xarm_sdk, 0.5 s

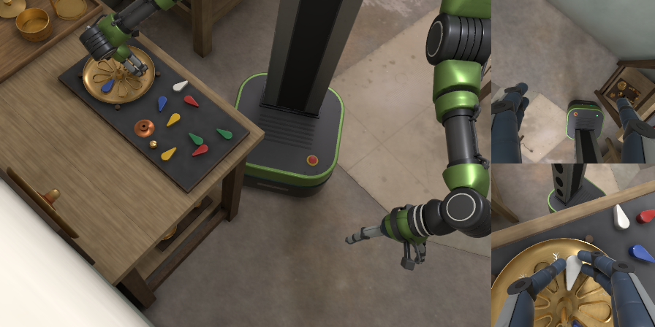R 234 -507 51, -20 43 -88, 74 66 16, 18, tips 0 -19 145, 12 15 145, -12 18 146. L 712 219 292, 9 0 -100, 0 -100 0, 126, tips 0 75 145, 12 -74 147, -12 -74 147. Base. Camera 1035 -88 1264, -42 -2 -91, -21 98 7
right.set_servo_cartesian([233.9, -507.3, 50.9, 169.9, -26.4, 136.3])
right.set_gripper_position(121)
right.move_thumb(0.0, -18.7, 145.4)
right.move_index(11.5, 14.7, 145.3)
right.move_middle(-11.5, 17.9, 146.3)
left.set_servo_cartesian([711.9, 219.1, 291.6, -179.9, -4.9, 0.0])
left.set_gripper_position(850)
left.move_thumb(0.0, 75.2, 145.4)
left.move_index(11.5, -74.1, 146.5)
left.move_middle(-11.5, -74.1, 146.5)
base.move(0.0, 0.0, 0.0)

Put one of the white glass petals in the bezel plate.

right.set_servo_cartesian([234.7, -509.6, 37.3, 171.0, -23.0, 134.6])
right.set_gripper_position(93)
right.move_thumb(0.0, -17.3, 145.4)
right.move_index(11.5, 14.0, 145.3)
right.move_middle(-11.5, 16.2, 146.7)
left.set_servo_cartesian([711.9, 219.0, 291.6, -179.9, -4.9, 0.0])
